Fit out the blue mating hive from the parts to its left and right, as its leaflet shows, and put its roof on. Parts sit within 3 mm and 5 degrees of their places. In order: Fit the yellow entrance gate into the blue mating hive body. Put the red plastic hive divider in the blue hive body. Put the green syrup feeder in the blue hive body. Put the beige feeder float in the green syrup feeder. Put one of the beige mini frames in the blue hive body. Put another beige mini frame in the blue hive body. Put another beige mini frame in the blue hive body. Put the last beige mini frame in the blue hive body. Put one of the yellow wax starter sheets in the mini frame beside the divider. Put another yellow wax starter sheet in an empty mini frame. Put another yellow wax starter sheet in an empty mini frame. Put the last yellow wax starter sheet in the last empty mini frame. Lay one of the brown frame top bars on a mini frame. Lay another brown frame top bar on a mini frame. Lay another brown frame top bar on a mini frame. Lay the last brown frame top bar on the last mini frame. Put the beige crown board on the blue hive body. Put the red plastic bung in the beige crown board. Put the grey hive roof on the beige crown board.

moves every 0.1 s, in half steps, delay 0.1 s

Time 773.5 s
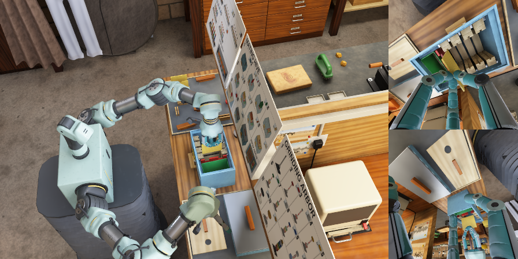C552 R494827410508593536437477574101t500391630i529516646m471517647e437804355 L499837486499600495481504598000t500509645i505496646m495496645e445800529

L496502502
hold
hold
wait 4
L494498501500502500500
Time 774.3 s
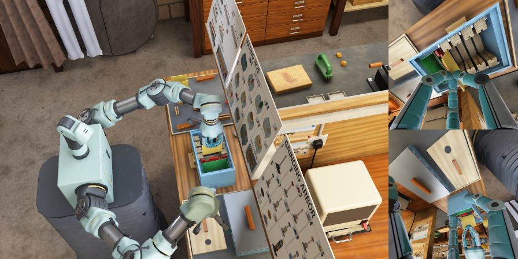C552 R494827410508593536437477574101t500391630i529516646m471517647e437804355 L499838486499600495481505598000t500509645i505496646m495496645e446802530

L496496499
hold
L497496501500502500500
hold
hold
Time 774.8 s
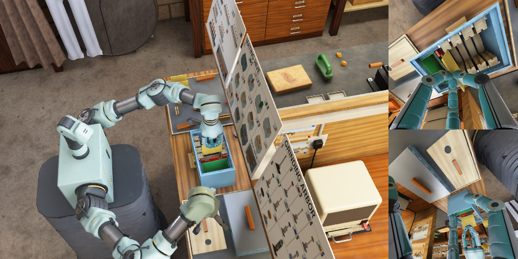C552 R494827410508593536437477574101t500391630i529516646m471517647e437804355 L499837486499600495482505598000t500509645i505496646m495496645e446802530

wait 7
L494500501
L494502501499500497500
L496504502
L496506502
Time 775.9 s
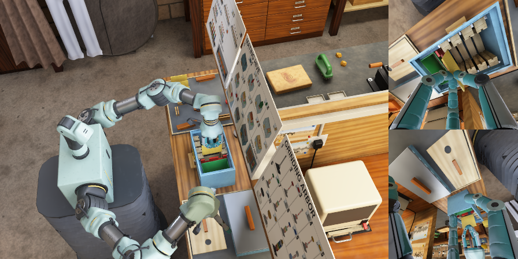C552 R494827410508593536437477574101t500391630i529516646m471517647e437804355 L499838486499600495482505598000t500509645i505496646m495496645e446802530

L496508502
L497510501
L497510501
L496508502
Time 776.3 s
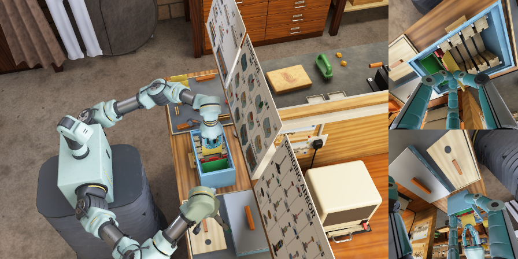C552 R494827410508593536437477574101t500391630i529516646m471517647e437804355 L499839486500600495482505598000t500509645i505496646m495496645e446803531

L496506502
hold
hold
hold
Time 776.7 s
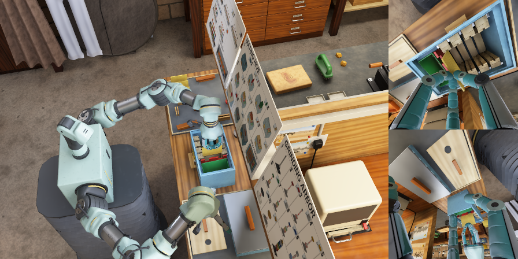C552 R494827410508593536437477574101t500391630i529516646m471517647e437804355 L499840486500600495482505598000t500509645i505496646m495496645e447804532

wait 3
L496510502
L496524502
L496544502
L496560502
L497570501
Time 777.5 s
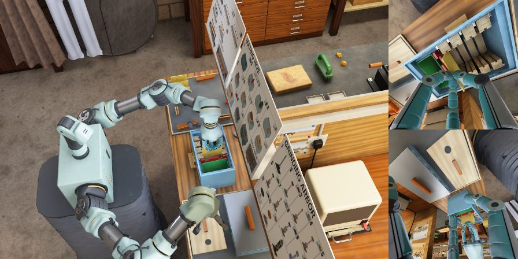C552 R494827410508593536437477574101t500391630i529516646m471517647e437804355 L499843486500600495482505598000t500509645i505496646m495496645e448806533

L497574501
L497564501
L496550502
L496530502
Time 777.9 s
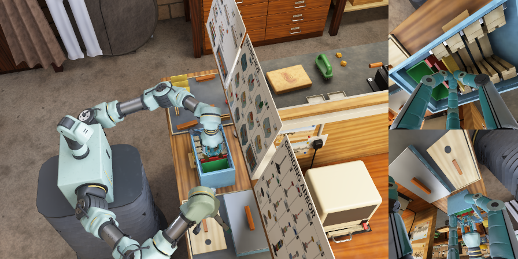C552 R494827410508593536437477574101t500391630i529516646m471517647e437804355 L499854486500600495482505598000t500509645i505496646m495496645e450814537

hold
hold
hold
hold
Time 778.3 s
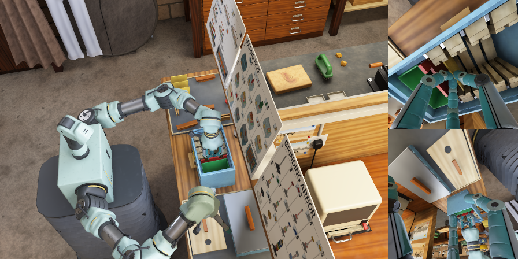C552 R494827410508593536437477574101t500391630i529516646m471517647e437804355 L499859486500600495482505598000t500509645i505496646m495496645e450816538

hold
hold
L497498501
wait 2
Lt500508500i505498501m495498501
Lt500509498
Lt500509498
Lt500508498
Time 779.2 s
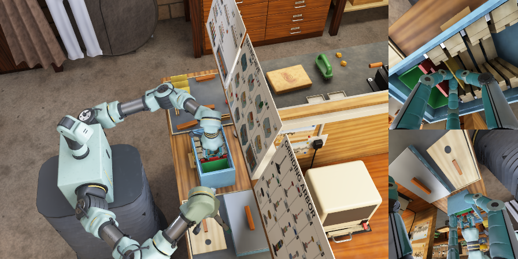C552 R494827410508593536437477574101t500391630i529516646m471517647e437804355 L499859486500600495482505598007t500515644i508495646m492495646e451817538

Lt500501501
Lt500497502
Lt500495502
hold
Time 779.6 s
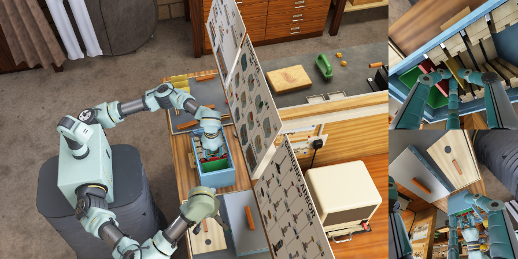C552 R494827410508593536437477574101t500391630i529516646m471517647e437804355 L499859486500600495482505598011t500518645i510494647m490494646e451817538

hold
hold
L497486501
L497472501
L496452502
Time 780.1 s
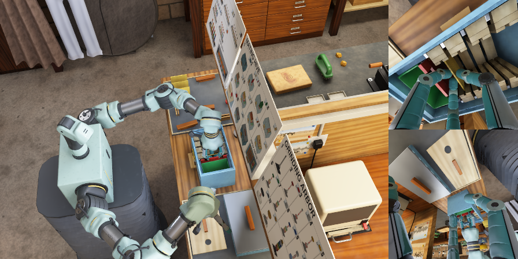C552 R494827410508593536437477574101t500391630i529516646m471517647e437804355 L499858486500600495482505598009t500515645i510494647m490494646e450816538

L496440502
L496442502
L496450502t500501501
L498468503
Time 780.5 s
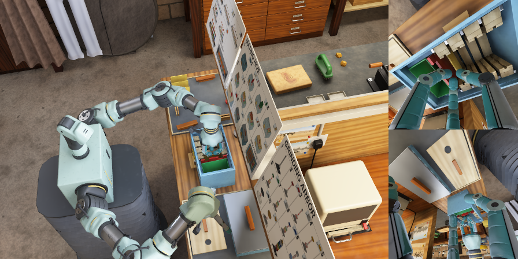C552 R494827410508593536437477574101t500391630i529516646m471517647e437804355 L499850486500600495482505598009t500515645i510494647m490494646e449811536

Lt500501501
Lt500501500
Lt500501500
hold
hold
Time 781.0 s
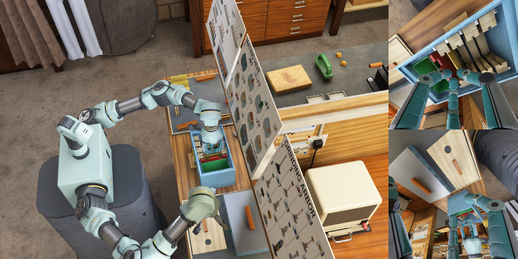C552 R494827410508593536437477574101t500391630i529516646m471517647e437804355 L499847486500600495482505598011t500517646i510494647m490494646e448808534

hold
L489494517t500502500i507496500m494496500
L483492537
L470486571
L458482601
L449480626
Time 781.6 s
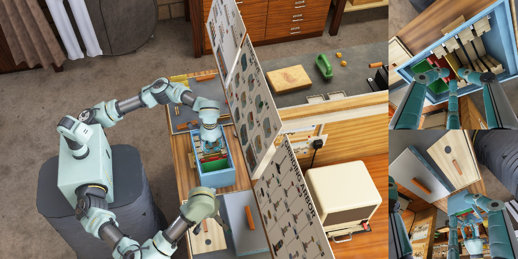C552 R494827410508593536437477574101t500391630i529516646m471517647e437804355 L497847490500600495482505598020t500519646i515491647m485491646e448808539

L443482639
L440490647e447504633
L439496649502502501500e443512628
L441504650
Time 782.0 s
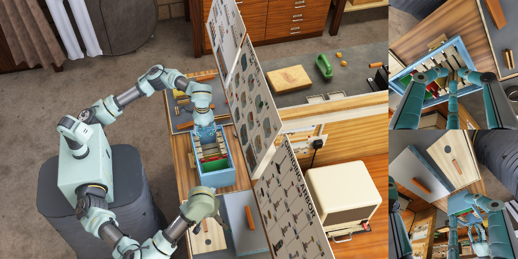C552 R494827410508593536437477574101t500391630i529516646m471517647e437804355 L490844509501600495482506598022t500519646i517490647m484491646e441807559

L442510648
L443516649
L443518649
L443518649503502499500
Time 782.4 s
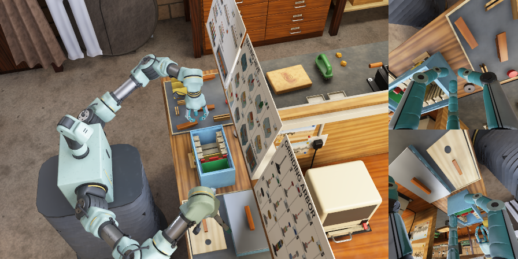C552 R494827410508593536437477574101t500391630i529516646m471517647e437804355 L482846532500600495483505598022t500519646i517490647m484491646e431810578

L443520649
L445520650
L446522649
L448524650
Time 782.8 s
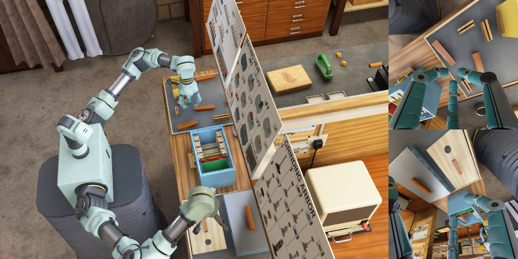C552 R494827410508593536437477574101t500391630i529516646m471517647e437804355 L474849555501600496484504599022t500519646i517490647m484491646e417812593

L449526648
L451532642
L454536630
L462536602
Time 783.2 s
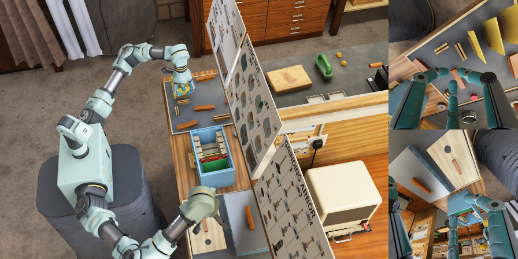C552 R494827410508593536437477574101t500391630i529516646m471517647e437804355 L467853577501600496484504599022t500519646i517490647m484491646e403816603

L472534572
L484524540
L492512519
hold
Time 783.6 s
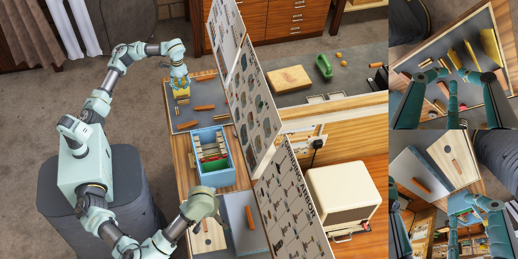C552 R494827410508593536437477574101t500391630i529516646m471517647e437804355 L462859591501600496484504599022t500519646i517490647m484491646e395819608

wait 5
L498498499
L499498497
hold
hold
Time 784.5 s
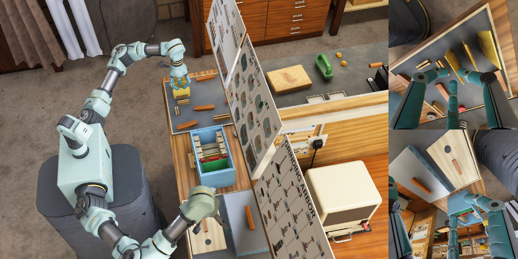C552 R494827410508593536437477574101t500391630i529516646m471517647e437804355 L462859592501600496484504599022t500519646i517490647m484491646e395820608

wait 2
L498504499501500498500
L497514501503500499500
L499522502
L498526503
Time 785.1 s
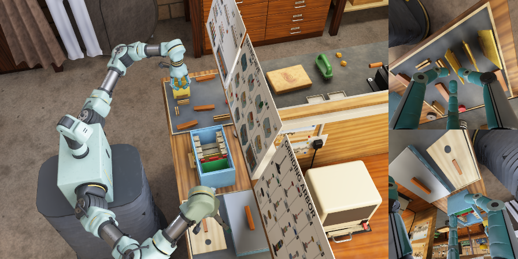C552 R494827410508593536437477574101t500391630i529516646m471517647e437804355 L462860592501600497484504599022t500519646i517490647m484491646e395820608

L499524502
L497520501
L498514499
hold
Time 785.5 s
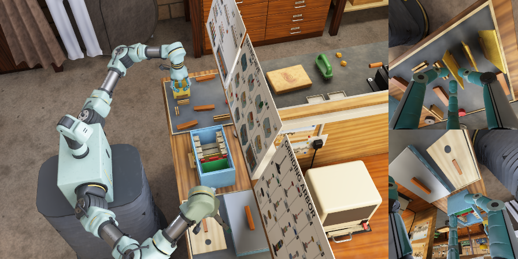C552 R494827410508593536437477574101t500391630i529516646m471517647e437804355 L462864592501600497484503599022t500519646i517490647m484491646e395822609

hold
hold
hold
Lt500495500i495503500m504502500
hold
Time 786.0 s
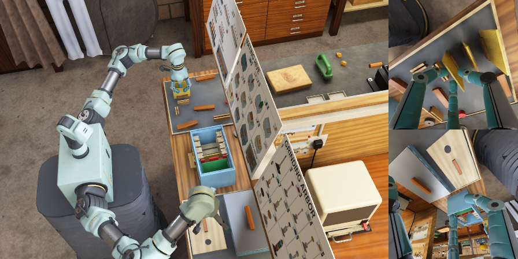C552 R494827410508593536437477574101t500391630i529516646m471517647e437804355 L462865592501600497484503599022t500519646i517490647m484491646e395823609

Lm504502500
Lt500495500i495503499m504503500
Lt500495500i495503500m504503500
Li495503500m504503500
